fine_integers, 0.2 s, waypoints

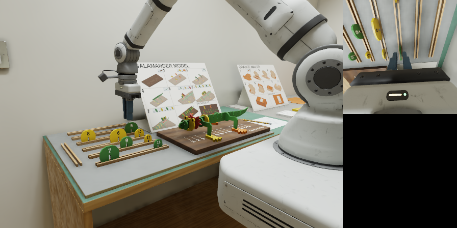R 628 143 83, 0 0 -100, 100 -2 0, 14. Base. Camera -97 521 293, 76 -61 -24, -62 -78 2
62770,14289,8323,-22415,-21985,-75,1400,0,0,0

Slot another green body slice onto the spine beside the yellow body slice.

62823,14322,7749,-22433,-21975,-94,1400,45,-1,0
